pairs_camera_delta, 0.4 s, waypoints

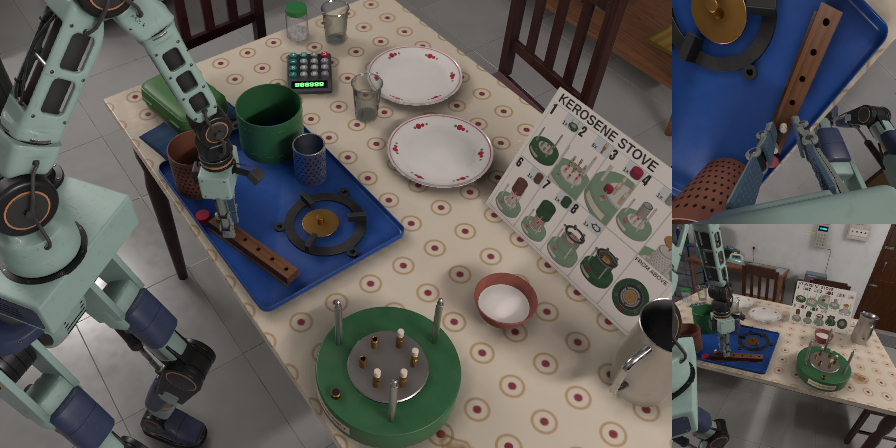R -224 -3 1512, 2 65 76, -8 76 -64, 28. Base. Camera 1958, -2 -65 -76

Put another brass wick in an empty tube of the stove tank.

position x=+0 y=+0 z=+1 rotation rx=+0.0 ry=+0.4 rz=-0.3 grip=-22 | base forward=+0 left=+0 turn_left=+0.0
